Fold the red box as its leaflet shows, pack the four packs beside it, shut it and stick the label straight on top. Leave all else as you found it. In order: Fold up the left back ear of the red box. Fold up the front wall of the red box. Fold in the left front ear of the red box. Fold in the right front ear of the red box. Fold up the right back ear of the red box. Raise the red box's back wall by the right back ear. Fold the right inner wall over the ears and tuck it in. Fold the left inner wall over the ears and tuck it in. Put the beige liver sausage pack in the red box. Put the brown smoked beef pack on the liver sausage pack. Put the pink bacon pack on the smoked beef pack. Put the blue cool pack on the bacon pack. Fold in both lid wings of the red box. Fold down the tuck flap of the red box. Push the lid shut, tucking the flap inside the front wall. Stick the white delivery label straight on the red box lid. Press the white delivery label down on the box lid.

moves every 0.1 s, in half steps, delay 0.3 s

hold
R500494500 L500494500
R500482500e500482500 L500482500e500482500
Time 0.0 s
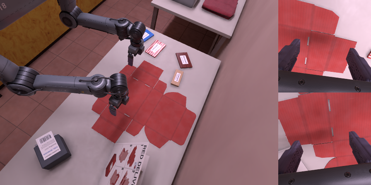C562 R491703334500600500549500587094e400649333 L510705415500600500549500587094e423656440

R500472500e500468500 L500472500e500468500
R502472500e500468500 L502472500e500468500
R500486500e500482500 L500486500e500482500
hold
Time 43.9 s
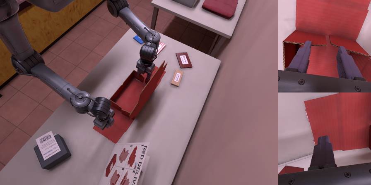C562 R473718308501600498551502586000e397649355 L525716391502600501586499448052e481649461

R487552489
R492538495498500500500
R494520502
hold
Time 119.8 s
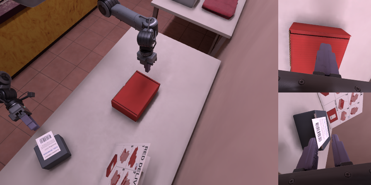C562 R394708304572524435514403480030e326620341 L529697389517598488582479446000e470648459

R508512495494500498500
R515526485488500493495e533546543
R521534482487500489500e548556552
R523530484489500491497e551552542
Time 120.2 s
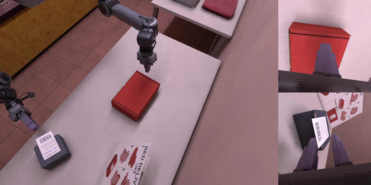C562 R395709303572522434513403482030e327622342 L528697389517598489582479446000e470648459

R521520482492500495500e538534523
R519510481496500498500e522518504
R517504481e515510493 L500500500
R519502481498500500500e513508491
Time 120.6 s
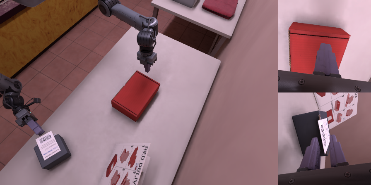C562 R400715299573512433507401490022e337632351 L529697389517598489582479446000e470648459

R515500487
R506500494500500500497
hold
R500500500500500500478
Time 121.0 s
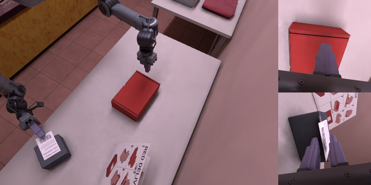C562 R404716295573510433506401492022e340634350 L529697389517598489582479446000e470648459

hold
R500500500
hold
hold
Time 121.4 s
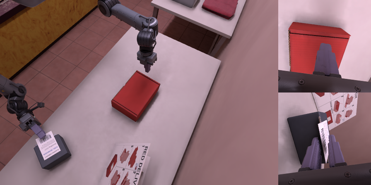C562 R404716295573510433506401492004e340634349 L529697389517598489582479446000e470648459

hold
R494484506
R487464513
R481442519502500502500
R488428521
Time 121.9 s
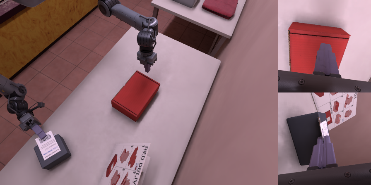C562 R404715295573510433506401492000e338633349 L529697389517598489582479446000e470648459

R518436529502496500500
R551458540502492500500
R583478548500490500500e509506483
R602492554500488500500e527524490
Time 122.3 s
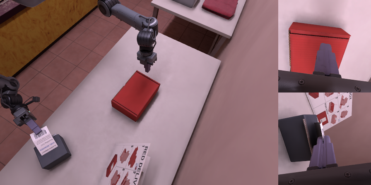C562 R401702299573512433507401491000e327622344 L528697389517598489582479446000e470648459

R610498556500486498500e532532498
R608498558500486500500e536534503
R608498558500486500500e540536503
R608498558500486500500e544538505
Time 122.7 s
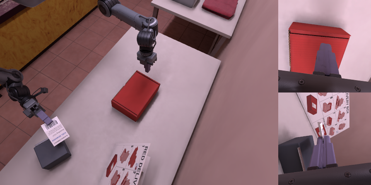C562 R420698310578512439508401490000e331625342 L529697389517598489582479446000e470648459

R608498558500486500500e548538506
R608496556500486500500e552536508
R608498556500486500500e555536510
R606498558500486500500e559536512
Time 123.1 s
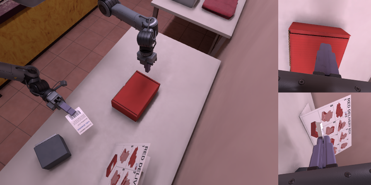C562 R444697323584512447509401492000e341634343 L529697389517598489582479446000e470648459

R606498558500488500500e563534513
R606498556502488500500
R604500558502488502500
R598500561500488502500
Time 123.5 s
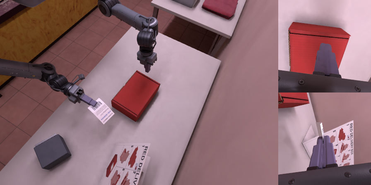C562 R468697336589511456509401493000e354642347 L528697389517598489582479446000e470648459

R585502567500492500500
R573504568502496502500
R563508571e563512543
R553508568502498502500
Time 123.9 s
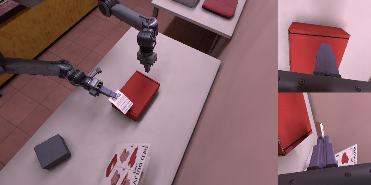C562 R490697349592512463510401494000e369648353 L529697389517598489582479446000e470648459

R533504543
hold
hold
hold
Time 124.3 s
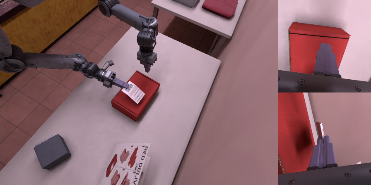C562 R504698364593513465511401492000e381649362 L529697389517598489582479446000e470648459

hold
hold
R498520500502500504500 L489506465504500504500
R498540500504500506500 L477510430507500511500
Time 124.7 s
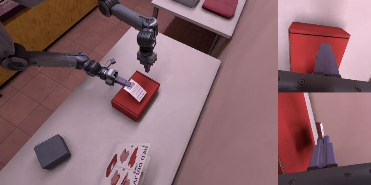C562 R504698364593514465512401492000e381649362 L528697389517598489582479446000e470648459

R500542496506500506500 L474508414507500513500
R500536500505500508500 L474510416507500513500
R498530504504500506500 L474512420509500511500
R498524502504500504500 L474512420507500511500
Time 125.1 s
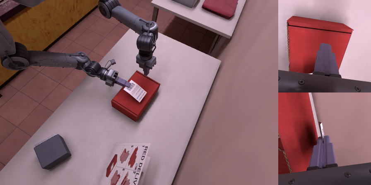C562 R504704364592517465515402491000e382650364 L525699379512599492583485446000e473646448

R498518500 L477516428505500510500
R500510500 L482522443505500508500
R500506502 L489532465504500506500
L495540484
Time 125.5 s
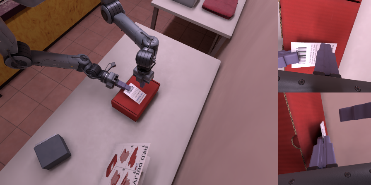C562 R503710364591522466519403488000e384650365 L520702362504600498584496445000e479641434

L498544496
L500542500
L500532500
L502520500
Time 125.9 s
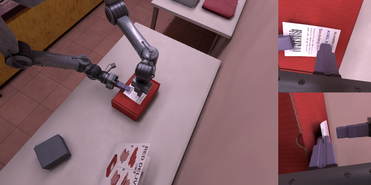C562 R503711364591522466519403487000e384650365 L518709355500600501584500445000e485637430

L500510500
hold
L500508502
hold
